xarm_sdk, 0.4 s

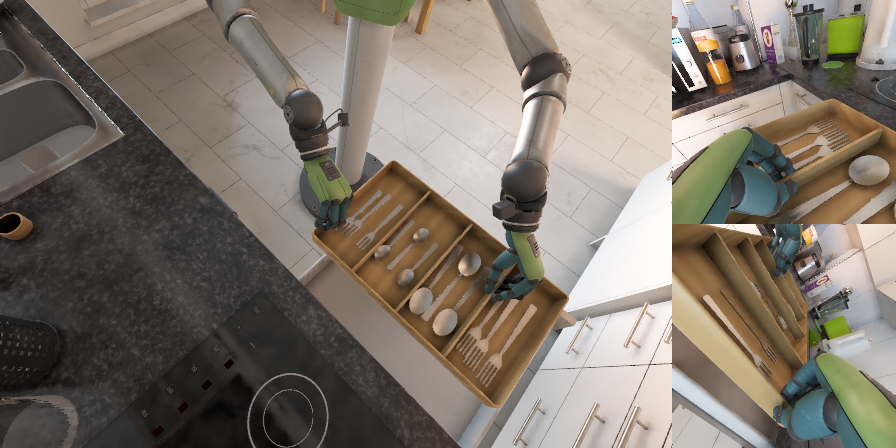R 716 104 196, 38 -3 -92, 45 88 16, 0, tips 14 42 124, 16 55 125, 4 57 125, -12 59 121, -28 54 109. L 753 465 194, 43 -20 -88, -56 -82 -8, 0, tips 17 -41 124, 24 -56 126, 4 -53 125, -13 -51 121, -28 -51 109. Camera 1019 185 801, -44 -9 -90, -32 95 6
right.set_servo_cartesian([715.6, 104.0, 196.1, 170.3, 20.3, 149.7])
right.set_gripper_position(0)
right.move_thumb(13.9, 41.6, 123.5)
right.move_index(16.3, 55.2, 124.8)
right.move_middle(3.9, 57.0, 124.9)
right.move_ring(-12.4, 58.6, 120.8)
right.move_little(-27.8, 53.9, 109.5)
left.set_servo_cartesian([753.4, 465.2, 193.8, -174.7, -27.7, -36.6])
left.set_gripper_position(0)
left.move_thumb(17.1, -41.3, 123.8)
left.move_index(23.8, -56.1, 125.9)
left.move_middle(4.2, -53.5, 125.1)
left.move_ring(-12.8, -50.6, 120.8)
left.move_little(-27.7, -50.7, 109.0)

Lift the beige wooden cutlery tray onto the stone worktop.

right.set_servo_cartesian([717.8, 14.4, 209.9, 169.2, 20.8, 149.4])
right.move_thumb(19.3, 74.5, 105.6)
right.move_index(19.3, 37.1, 116.7)
right.move_middle(4.0, 49.0, 121.3)
right.move_ring(-11.9, 54.7, 119.5)
left.set_servo_cartesian([756.4, 373.1, 214.2, -173.4, -29.0, -37.4])
left.move_thumb(16.7, -74.5, 104.9)
left.move_index(19.8, -33.1, 114.9)
left.move_middle(5.2, -44.1, 119.4)
left.move_ring(-11.8, -46.1, 119.3)
left.move_little(-27.8, -51.5, 109.0)
